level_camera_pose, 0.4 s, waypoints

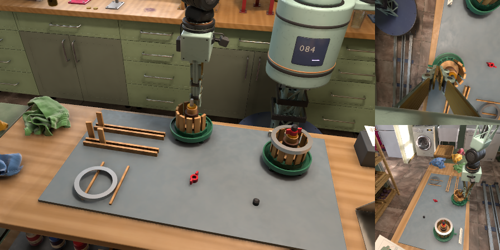R 33 572 852, 0 100 0, -17 0 -99, 6. Camera 687, 1 62 78, 100 -1 0
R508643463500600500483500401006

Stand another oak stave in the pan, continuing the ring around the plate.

R508643463500600500483500401021
